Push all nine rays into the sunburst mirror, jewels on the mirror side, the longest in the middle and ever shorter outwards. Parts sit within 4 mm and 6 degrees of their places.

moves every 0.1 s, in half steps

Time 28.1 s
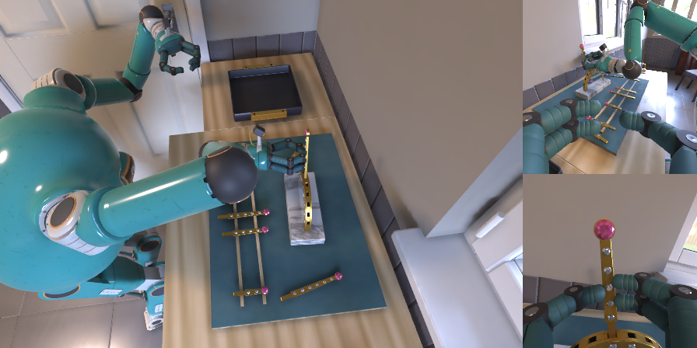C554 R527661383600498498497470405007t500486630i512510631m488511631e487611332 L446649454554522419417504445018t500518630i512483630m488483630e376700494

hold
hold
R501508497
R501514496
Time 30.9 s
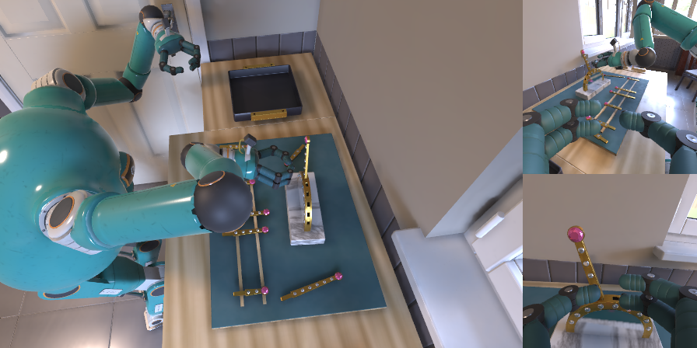C554 R518663375598519502505482402018t500482630i512517630m488517630e484609313 L446649454554522419417504445018t500518630i512483630m488483630e376700494

R524488455554510542500
R530488459559518538500
R531490461562524537500
R529490464565530538500
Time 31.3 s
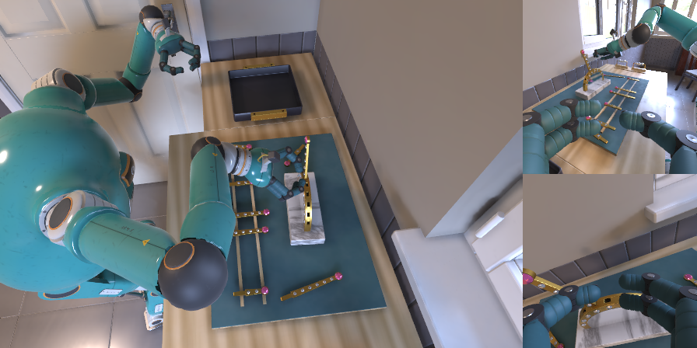C554 R523660365588547507494525403018t500482630i512517630m488517630e476612288 L446649454554522419417504445018t500518630i512483630m488483630e376700494

R530492466564536536500
R529492468562542537500
R528494471562546535500e479506471
R523496477556546531500e485502482
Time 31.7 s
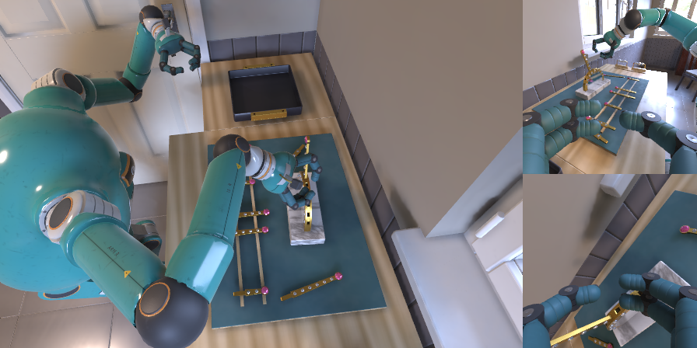C554 R530659357573567512452562438018t500482630i512517630m488517630e470615278 L446649454554522419417504445018t500518630i512483630m488483630e376700494

R518496481546544528500
R514498484536538523500
R509498490528528518500
R505498496514516510500
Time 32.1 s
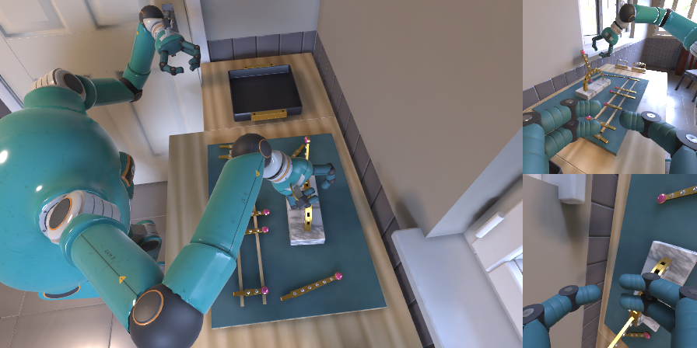C554 R533659354563576514428565475018t500482630i512517630m488517630e469616276 L446649454554522419417504445018t500518630i512483630m488483630e376700494

hold
hold
hold
hold
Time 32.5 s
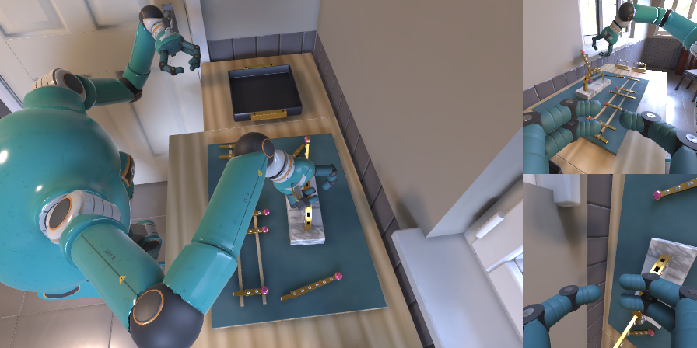C554 R533658354563577513427564478018t500482630i512517630m488517630e469616277 L446649454554522419417504445018t500518630i512483630m488483630e376700494

L501496496496502501500
L498490488492504503500
L498484482489506506500e502494506
L497478474484508510500e501490508
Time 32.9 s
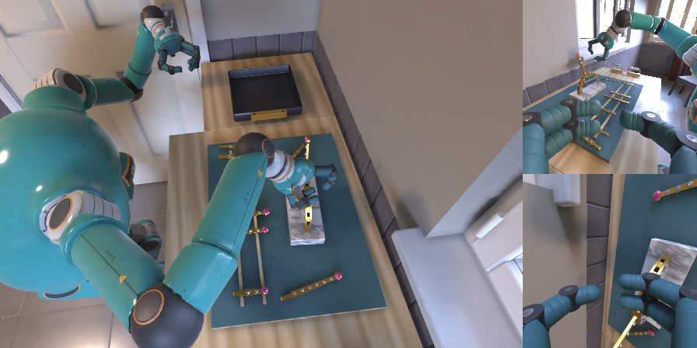C554 R533659354563577513427564478018t500482630i512517630m488517630e469616277 L446647451551518416415497448018t500518630i512483630m488483630e377700495

L496472465478510514500e503490508
L492466460473512518500e505490507
L491460457468516522500e507488508
L490454455463518528500e508484510
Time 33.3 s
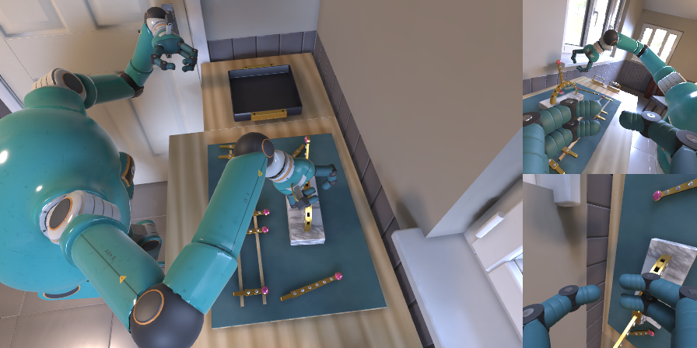C554 R533658354563577513427564478018t500482630i512517630m488517630e469616277 L444638441540505408412473460018t500518630i512483630m488483630e378697497

L490450455460520536500e508482510
L488448455456522544500e508480510
L491444457453526551500e509480512
L495442462452528560500e510476511
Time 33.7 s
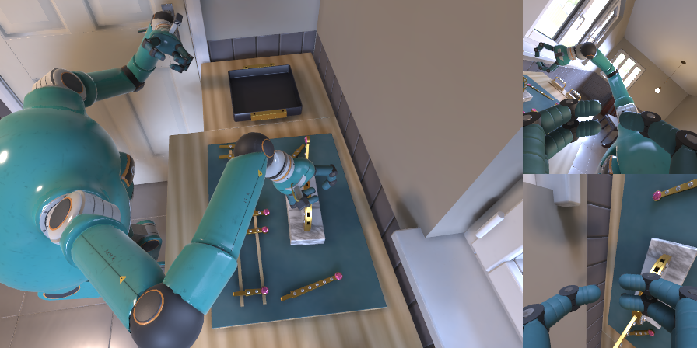C554 R533659354563577513427564478018t500482630i512517630m488517630e469616277 L441626431524484404425434492018t500518630i512483630m488483630e380692499

L503442467451528569500e510476511
L511444473449530576500e509474512
L525450480448532585500e507472512
L539458486447532594500e507470512
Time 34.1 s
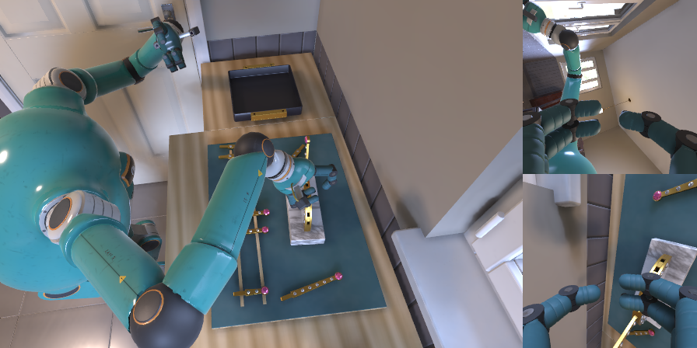C554 R533658354563577513427564478018t500482630i512517630m488517630e469616277 L445613426519460411479409536018t500518630i512483630m488483630e382686502

L557470492446530603500e507470512
L573488497446530609500e505468513
L587510500444528616500
L599536504444524620500
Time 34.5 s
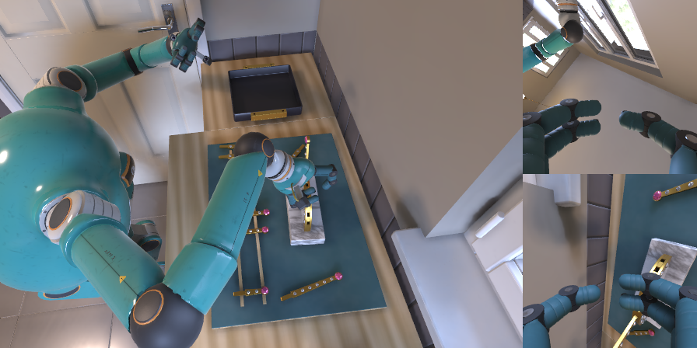C554 R533658354563577513427564478018t500482630i512517630m488517630e469616277 L463612426541449425557450565018t500518630i512483630m488483630e384679505

L608560512441516624500
L611578519441506624500
L606588528445496613500
L596584535451486599500
